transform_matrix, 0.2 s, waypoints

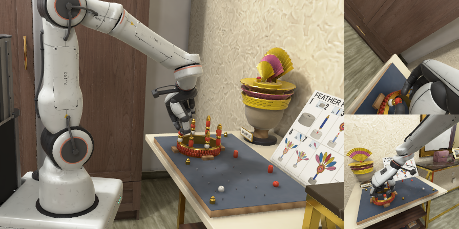R 359 354 93, 26 10 -96, -39 92 0, 10, tips 24 44 155, 25 89 156, 9 61 105, -14 57 94, -31 56 84. Camera 378 -963 527, -4 96 -27, 100 6 6
matrix: -0.886 -0.386 0.259 0.359 -0.371 0.923 0.104 0.354 -0.279 -0.004 -0.960 0.093; gripper: 0.010; thumb: 0.024 0.044 0.155; index: 0.025 0.089 0.156; middle: 0.009 0.061 0.105; ring: -0.014 0.057 0.094; little: -0.031 0.056 0.084

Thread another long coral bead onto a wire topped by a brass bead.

matrix: -0.887 -0.385 0.253 0.359 -0.372 0.923 0.099 0.354 -0.272 -0.006 -0.962 0.123; gripper: 0.012; thumb: 0.024 0.043 0.155; index: 0.025 0.090 0.156; middle: 0.009 0.062 0.105
